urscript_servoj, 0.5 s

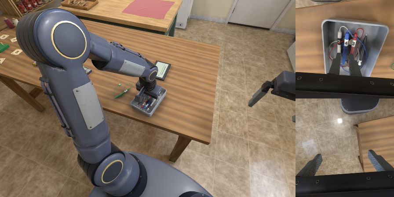R joints -11 8 7 89 -20 90 19, 403 -208 262, 0 0 -100, 0 100 0, 110. L joints -13 19 -11 118 -26 38 16, 416 211 41, 14 -2 -99, 8 100 0, 17. Torso joints 420. Camera 37 33 624, 52 26 -81, 45 -89 0
servoj([-0.1890, 0.1399, 0.1161, 1.5503, -0.3495, 1.5634, 0.3261]) # right
rq_move(0) # right
servoj([-0.2217, 0.3396, -0.1918, 2.0600, -0.4533, 0.6621, 0.2832]) # left
rq_move(215) # left
set_torso([0.420])

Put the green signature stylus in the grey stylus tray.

servoj([-0.1298, 0.1841, -0.1826, 1.9673, -0.3802, 0.9071, -0.0122]) # left
